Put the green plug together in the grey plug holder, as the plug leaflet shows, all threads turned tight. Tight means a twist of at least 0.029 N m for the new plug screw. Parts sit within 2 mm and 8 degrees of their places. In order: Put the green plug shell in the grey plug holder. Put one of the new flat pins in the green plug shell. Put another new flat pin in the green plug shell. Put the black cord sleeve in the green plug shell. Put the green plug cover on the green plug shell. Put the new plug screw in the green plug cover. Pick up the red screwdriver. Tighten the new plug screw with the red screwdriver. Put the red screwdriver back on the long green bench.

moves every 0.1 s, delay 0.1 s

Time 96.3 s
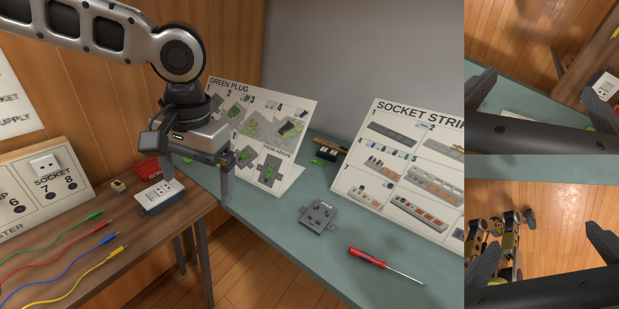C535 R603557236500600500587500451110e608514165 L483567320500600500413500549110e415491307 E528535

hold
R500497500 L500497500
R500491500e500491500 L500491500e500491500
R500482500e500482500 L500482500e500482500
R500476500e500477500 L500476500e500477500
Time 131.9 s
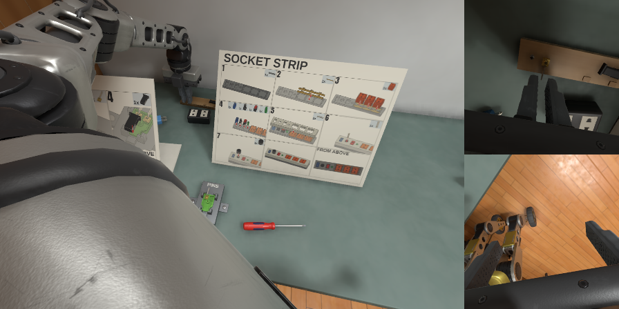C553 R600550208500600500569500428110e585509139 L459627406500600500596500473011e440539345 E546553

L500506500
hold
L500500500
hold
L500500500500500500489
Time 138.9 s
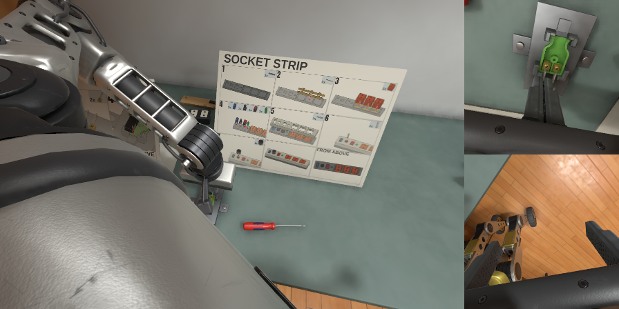C553 R600550208500600500569500428110e585509139 L487627319504599516402500521000e429538341 E546553

L501501501501499500500
L502501501501498500500
L502501501500498500500
L502502500500501499500
L501502500501504499500
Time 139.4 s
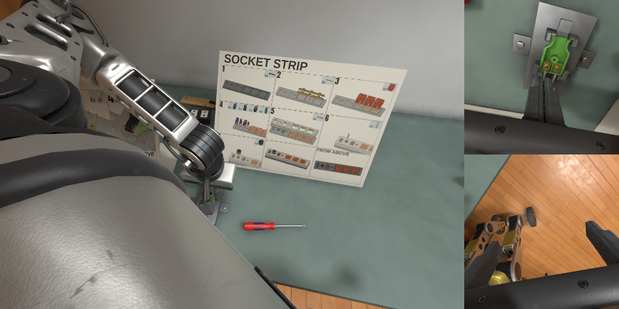C553 R600550208500600500569500428110e585509139 L487627319503599516402499520000e430539341 E546553

L500502501501502499500
L499503502500499500500
L499503501500498500500
hold
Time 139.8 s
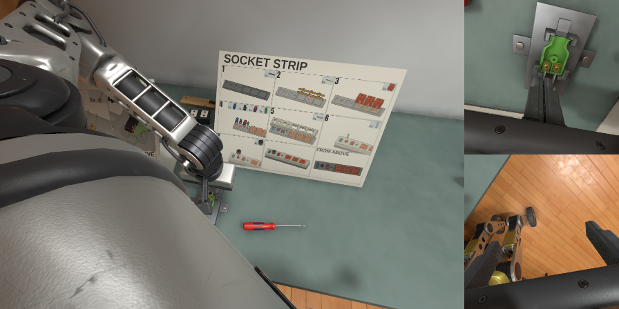C553 R600551208500600500569500428110e585509139 L487627319504599516402500522000e429538341 E546553

L500504501
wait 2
L500502501
L501501500
L500501501
hold
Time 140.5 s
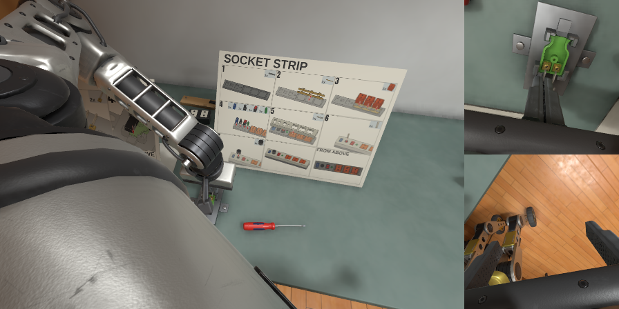C553 R600551208500600500569500428110e585509139 L487627319503599516402500521000e429539341 E546553

L499501501
hold
L499501502501501500500
L499501502501502500500
L499501500500499500500
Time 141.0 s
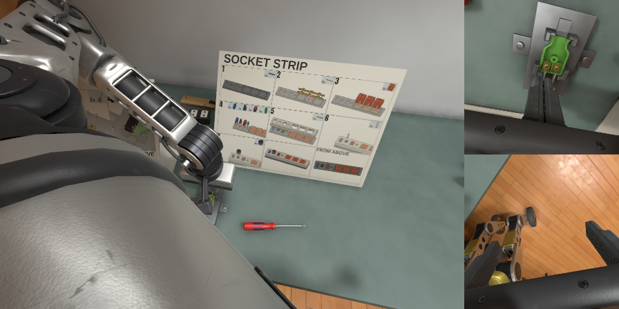C553 R600550208500600500569500428110e585509139 L487627319504599516402500522000e429538340 E546553

L499502499500496500500
L501502500
L502502501500501500500
L501503501
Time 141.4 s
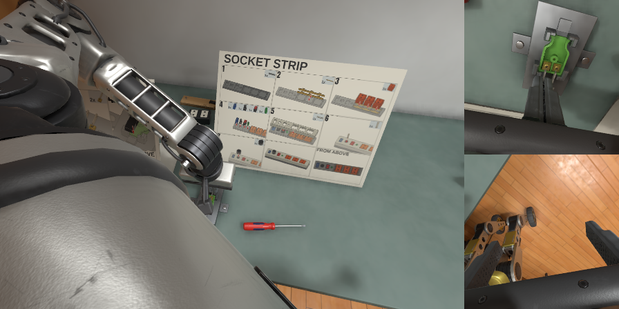C553 R600550208500600500569500428110e585509139 L487627319503599516402500519000e429539340 E546553

hold
L499501500
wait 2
L500501500
L500500501500500500510
L500500501500500500506
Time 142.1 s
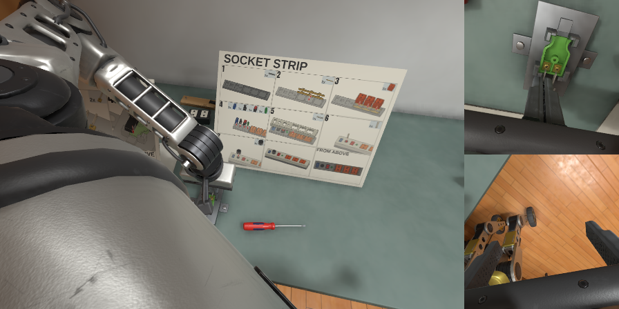C553 R600551208500600500569500428110e585509139 L487627319504599516402500521000e429539340 E546553

hold
L499497500
L500495499
L501494500
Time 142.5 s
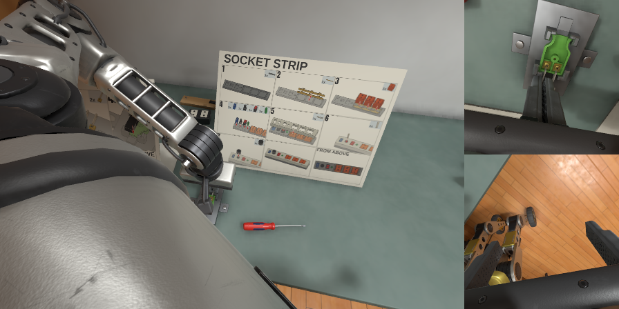C553 R600550208500600500569500428110e585509139 L487627319504599516402500521002e428539340 E546553

L500493500500500500505
L500485500500499500500
L500476501500496499505
L500470506498482497500
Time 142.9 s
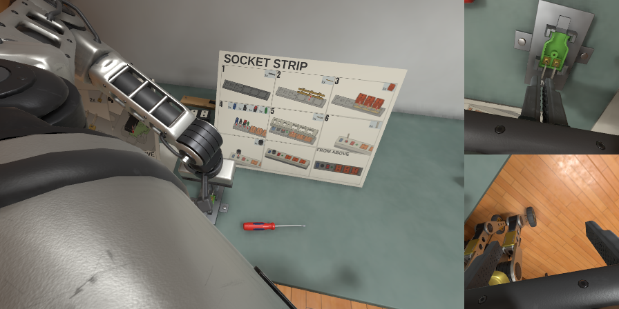C553 R600550208500600500569500428110e585509139 L487623319504599516402501520005e427537340 E546553

L500468512497467495500
L499471517497458494500
L497476521497455493503
L495478526497454493500
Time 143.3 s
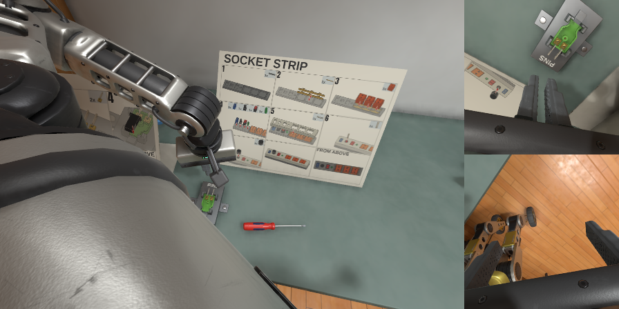C553 R600551208500600500569500428110e585509139 L487610323504599514403507479010e419532336 E546553

L494477531496454494500
L492476536496455495500
L490476540497455495503
L489476541497454495500
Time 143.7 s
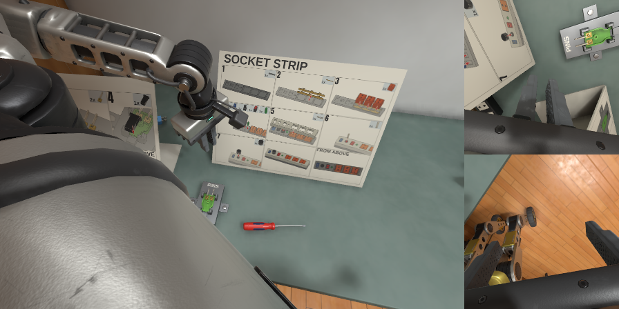C553 R600551208500600500569500428110e585509139 L484600336504599511439511422013e411529330 E546553

L488477542497454495500e494501494
L488478543497455496500e498502498
L488480544497455496504e502501501
L488483544497454496500
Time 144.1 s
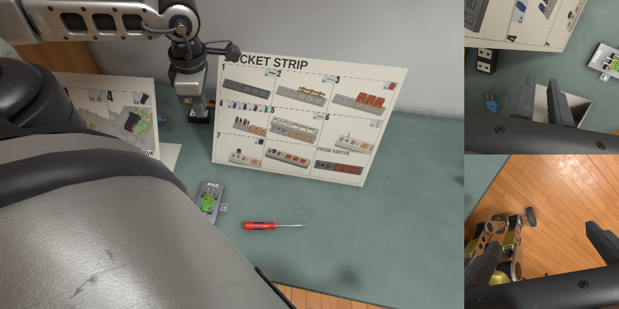C553 R600550208500600500569500428110e585508139 L479589354504599509503509400016e408528327 E546553

L486487543497454497500
L486490543497455497500
L487493543497455497500
L489499542496454498500
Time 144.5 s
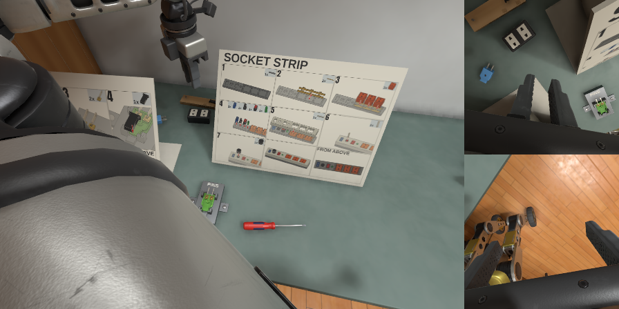C553 R600550208500600500569500428110e585508139 L474583373505600506565502424020e411528330 E546553

L492505540496454498500e519497515
Re500499500 L498514537497454499500e522495516
L504524534497455499500
L512533530498456499500
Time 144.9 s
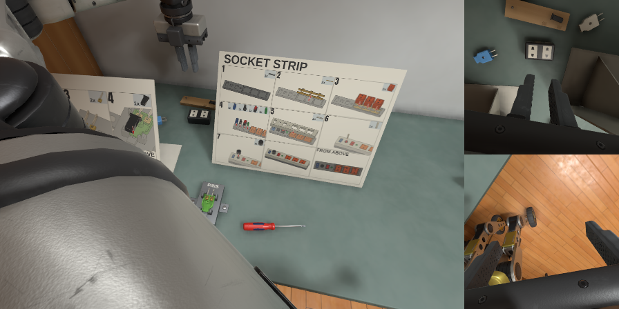C553 R600551208500600500569500428110e585509139 L471586390505600502598496483020e419528336 E546553

L517542524497456500500
L519545520497455500500
L521545518497455500500
L521543514497456500500
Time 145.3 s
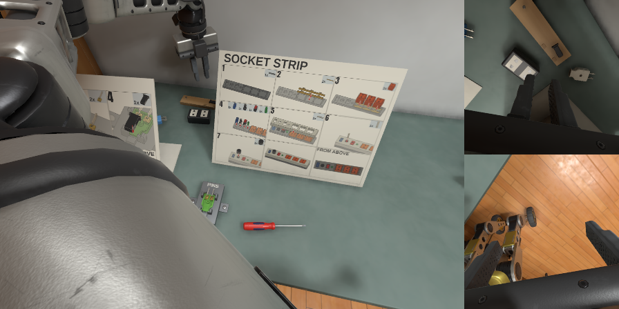C553 R600550208500600500569500428110e585509139 L477601401505600500588496548020e434530343 E546553

L519539511497459500500
L515530508498467501500
L511520505499476501500
L505510502500487500500
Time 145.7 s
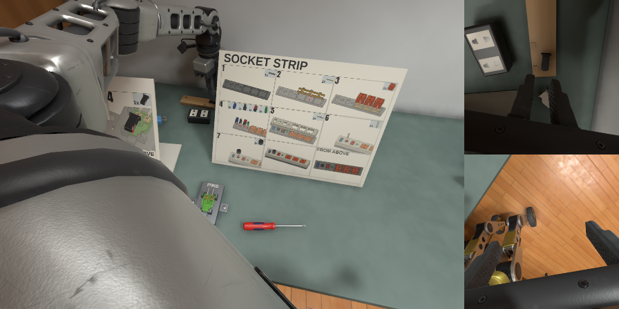C553 R600550208500600500569500428110e585509139 L485617407505600498546500589020e451539347 E546553

hold
L500501500
hold
L500501500
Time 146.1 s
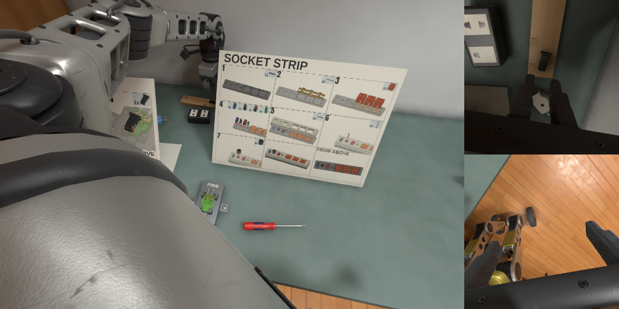C553 R600550208500600500569500428110e585509139 L486619407505600498536500593020e453540347 E546553

L499506500
L499513500500501500500
L499516500
L500515500
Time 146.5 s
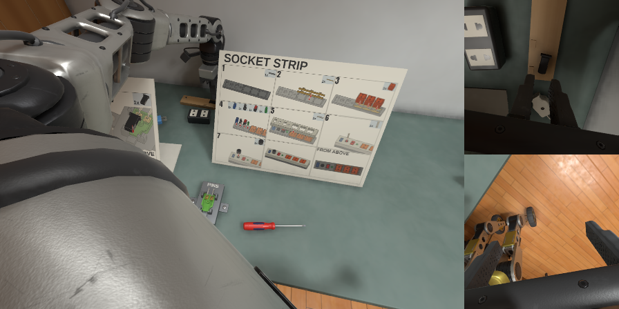C553 R600550208500600500569500428110e585509139 L486622407505600498536500593020e455542347 E546553

L500513500
L500510500
L500505500
L500502500
